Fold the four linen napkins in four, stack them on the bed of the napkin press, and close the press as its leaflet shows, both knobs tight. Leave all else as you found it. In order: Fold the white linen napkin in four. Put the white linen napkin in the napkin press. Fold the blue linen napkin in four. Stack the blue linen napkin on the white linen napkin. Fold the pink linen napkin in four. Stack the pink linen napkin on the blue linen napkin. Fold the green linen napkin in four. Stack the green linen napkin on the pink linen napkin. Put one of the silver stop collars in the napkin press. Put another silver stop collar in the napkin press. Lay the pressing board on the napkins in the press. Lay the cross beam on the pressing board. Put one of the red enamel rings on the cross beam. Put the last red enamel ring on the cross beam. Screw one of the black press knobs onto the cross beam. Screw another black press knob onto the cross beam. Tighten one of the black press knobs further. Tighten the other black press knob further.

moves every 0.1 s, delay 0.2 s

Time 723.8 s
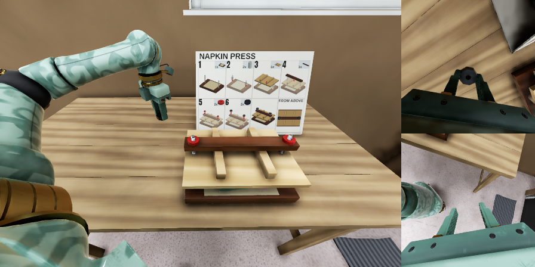C541 R597553225499591542586479547050e605542141 L463567357503600504575500433036e399528321 E534541

L531473476502489498500e517477505
L532476476501489498500
L533479477501489498500
L533484478501489498500
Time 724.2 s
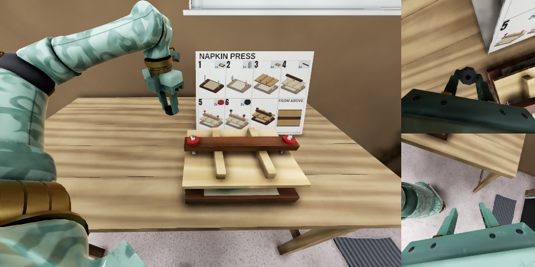C541 R597553225499591542586479547050e605542141 L476555346505600507585499447036e407518324 E534541

L532488480501490498500
L531491484500490499500
L531494486499490500500
L533495487498490500500
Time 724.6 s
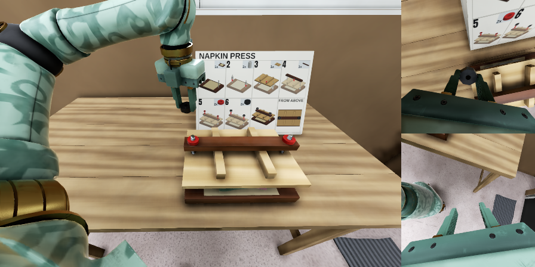C541 R597553225499591542586479547050e605542141 L491549337506599510592498462036e419509326 E534541

L535495487498490499500
L536496488498490499500
L537496489498490500500
L538497489498491500500
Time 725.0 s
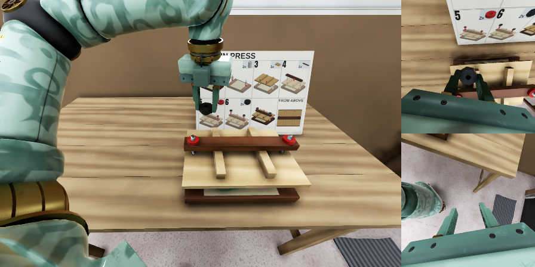C541 R597553225499591542586479547050e605542141 L506547332504600508597497477036e434501327 E534541

L538497489499491500500
L538497489499490500500
L538497488498490500500
L537498487498490499500
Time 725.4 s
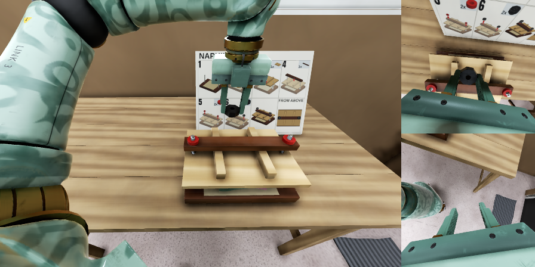C541 R597553225499591542586479547050e605542141 L521546327503600506599498490036e447497325 E534541

L536499486498490499500
L535500485498489500500
L534502484498489501500
L527503487499491501500
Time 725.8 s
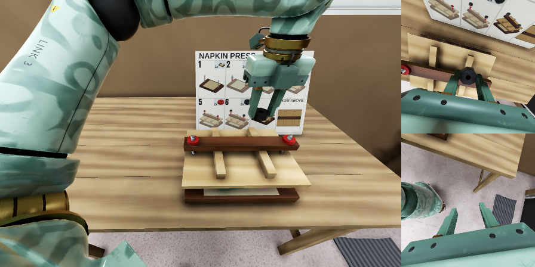C541 R597553225499591542586479547050e605542141 L540545321502600502600498508036e469494318 E534541

L518502491499494500500
L509500495499497499500
hold
L499499499500500500500
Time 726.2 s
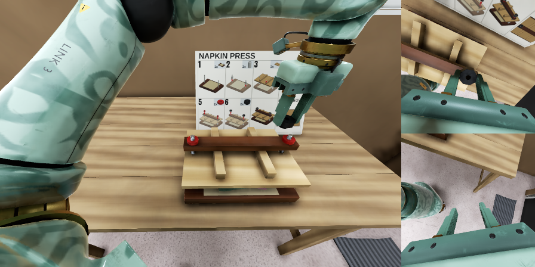C541 R597553225499591542586479547050e605542141 L551546316500600500598500520036e478495314 E534541

hold
hold
L500500499
L501500497
L502500494
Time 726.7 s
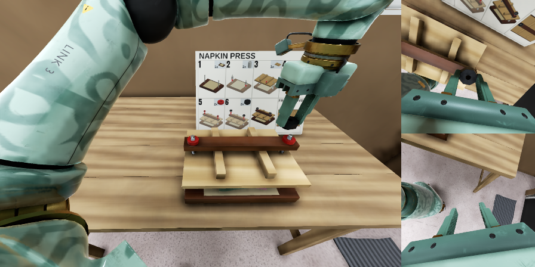C541 R597553225499591542586479547050e605542141 L551546315500600500598500520036e478494314 E534541

L502500492
L501500492
L501500493
L501500494
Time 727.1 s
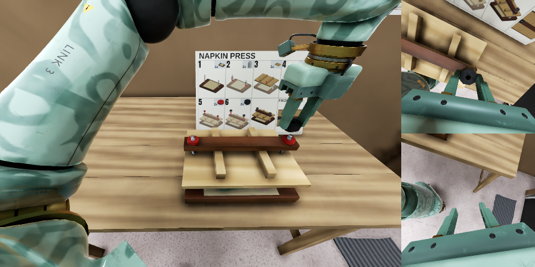C541 R597553225499591542586479547050e605542141 L552547313500600500598500520036e479494313 E534541

L501500495
hold
hold
hold
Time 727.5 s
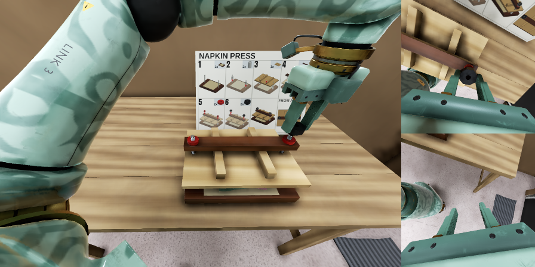C541 R597553225499591542586479547050e605542141 L552547310500600500598500520036e480494312 E534541

L500499500500500501500
hold
L500500499
L500500499
L500500499
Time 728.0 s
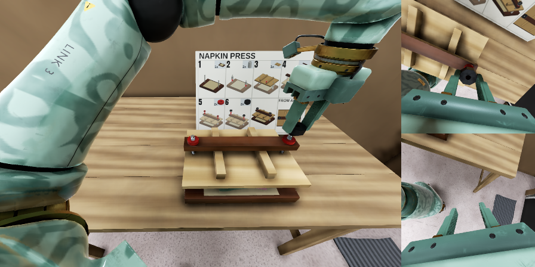C541 R597553225499591542586479547050e605542141 L553547310499600500598501520036e480494312 E534541

hold
L500501500
hold
L499501500
L499501499
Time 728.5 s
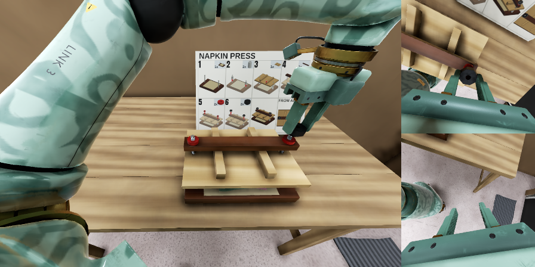C541 R597553225499591542586479547050e605542141 L553547310499600500598501520036e481494312 E534541

L499501499
L500502499
L500502500
L500502500
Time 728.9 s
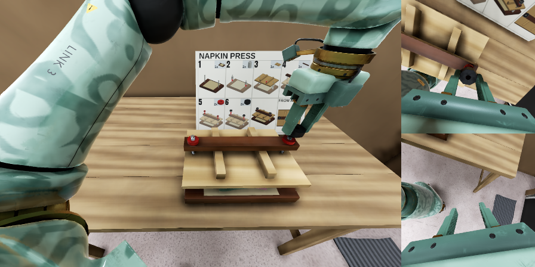C541 R597553225499591542586479547050e605542141 L553548310499600500598501520036e480495312 E534541

L499502499
L499502499
hold
hold
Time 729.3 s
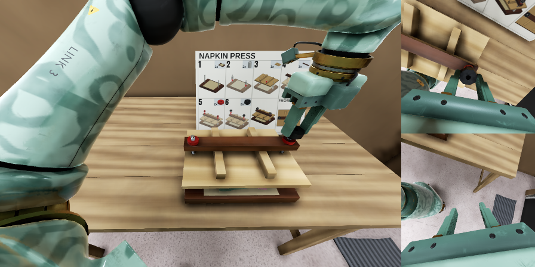C541 R597553225499591542586479547050e605542141 L553550310499600500598501520036e480495313 E534541

hold
hold
hold
L500500500
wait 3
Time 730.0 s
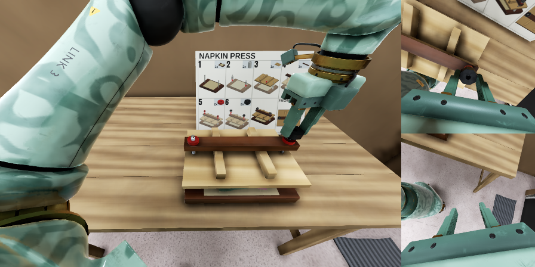C541 R597553225499591542586479547050e605542141 L553550310500600500598500520036e481495313 E534541

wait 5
L500500499500506500500
L500501499500517499500
L500501499499531499500
L500501499499543500500
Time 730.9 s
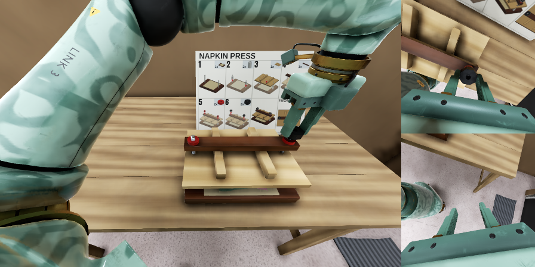C541 R597553225499591542586479547050e605542141 L553550310499600500599501513036e480496314 E534541

L500501499499548499500
L501501499499549499500
L501500499499550499500
L501500499499550499500
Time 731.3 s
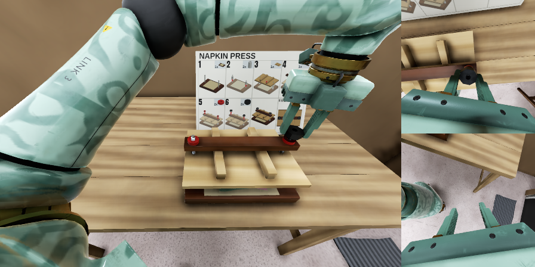C541 R597553225499591542586479547050e605542141 L553550310499600501587501451036e481503318 E534541

L501501499498550499500
L501501499498550500500
L501500499498550500500
L501501499498550500500
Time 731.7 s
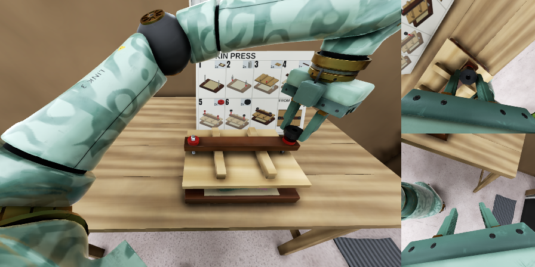C541 R597553225499591542586479547050e605542141 L553550311499600501529501404036e483511321 E534541

L501501498498550500500
L502501498498550500500
L502500498498550500500
L501500498498550500500
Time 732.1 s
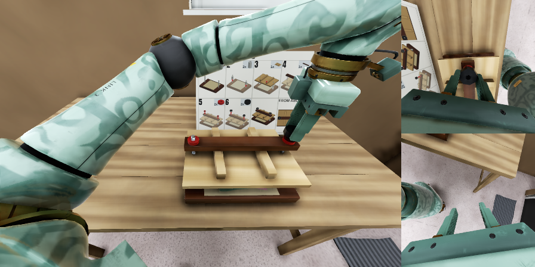C541 R597553225499591542586479547050e605542141 L553550311500600501464501407036e484517322 E534541

L501501498498550500500
L501501498498550501500
L501500498498550501500
L501500498498550501500
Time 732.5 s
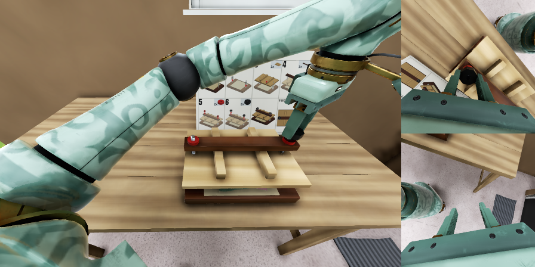C541 R597553225499591542586479547050e605542141 L553550311500600501406501466036e487525323 E534541

L501501498498551501500
L501501498499550501500
L501501498499550501500
L500501498499550501500
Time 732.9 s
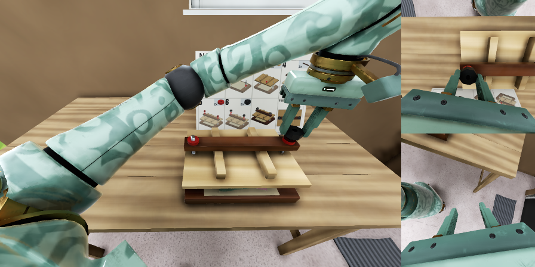C541 R597553225499591542586479547050e605542141 L553550311501600501405500531036e489528322 E534541

L500501498499551501500
L500501498499550501500
L500501498500550501500
L500501498500550501500
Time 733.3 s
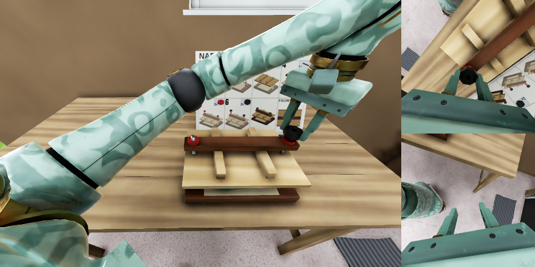C541 R597553225499591542586479547050e605542141 L553550311501600500453500588036e489529322 E534541

L500501499500543501500
L500501499500534501500
L500501499500522501500
L500501499500509501500
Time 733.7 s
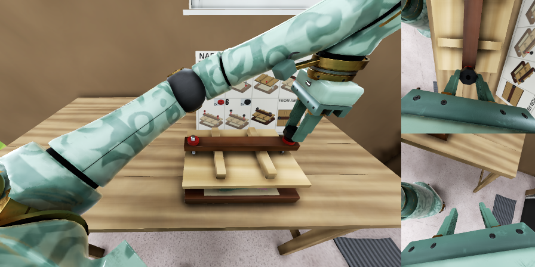C541 R597553225499591542586479547050e605542141 L553550310500600500528500596036e489529322 E534541

hold
hold
L500501499500500501507
hold
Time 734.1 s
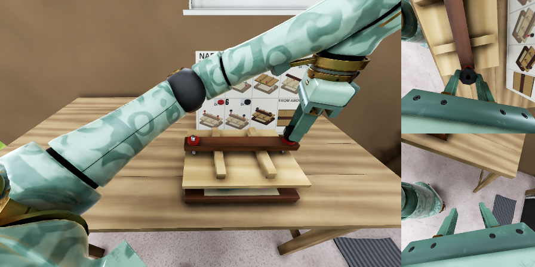C541 R597553225499591542586479547050e605542141 L553550310500600500540500591036e489529322 E534541

hold
hold
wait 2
L500500499500502501500
L500500499500508501500
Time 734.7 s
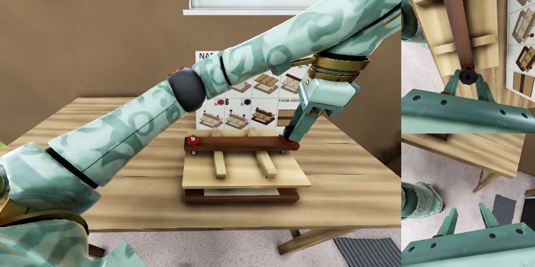C541 R597553225499591542586479547050e605542141 L553550310500600500540500591036e490529322 E534541

L500500499500513500500
L500501499500515500500
L500501499500515500500
L500501499500515500500
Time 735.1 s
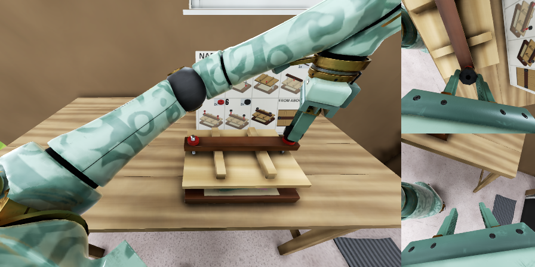C541 R597553225499591542586479547050e605542141 L553550310499600500555500583036e490529322 E534541

L500501499500515500500
L500501499500515500500
L500501500500516500500
L500501500500514500500
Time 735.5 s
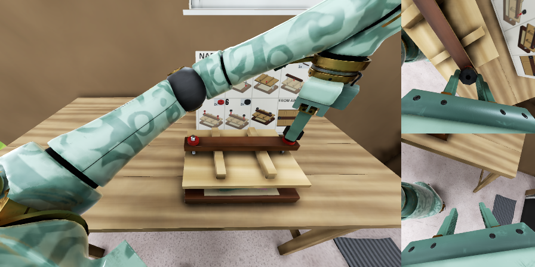C541 R597553225499591542586479547050e605542141 L553550310499600500572500569036e490529322 E534541

L500501500500508500500
hold
hold
L500500500500500500519
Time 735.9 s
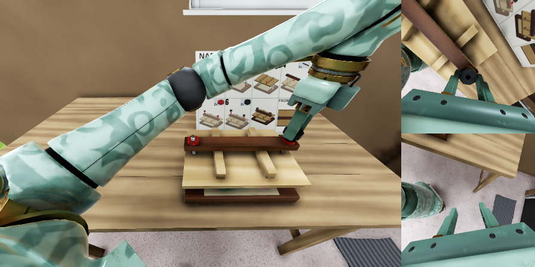C541 R597553225499591542586479547050e605542141 L553550310499600500581500559036e490529322 E534541

hold
hold
hold
hold
